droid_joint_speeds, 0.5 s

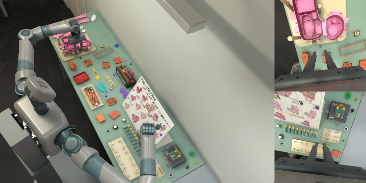R joints 103 86 -91 131 -81 98 -123, 391 -448 968, 0 0 -100, -20 -98 0, 22. L joints 98 63 -102 82 95 -85 -87, 620 532 898, -1 -1 -100, 97 -26 0, 36. Torso joints 646. Base. Camera -102 -816 2421, 42 40 -81, 72 -69 4

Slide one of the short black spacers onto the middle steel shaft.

[0.00, 0.00, 0.00, 0.00, 0.00, 0.00, 0.00, 0.83, -0.12, -0.02, -0.04, -0.04, -0.02, 0.15, -0.02, 0.72, 0.001, 0.000, 0.000, 0.000]
